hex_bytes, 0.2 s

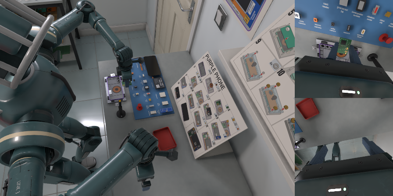R 8 723 218, 0 100 0, 22 0 -98, 110. L -77 943 750, 0 100 0, 21 0 -98, 33. Base. Camera 1004, 3 82 57, 100 -4 0

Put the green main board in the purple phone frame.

8008008008008008000006376A383D800800800B80800800800
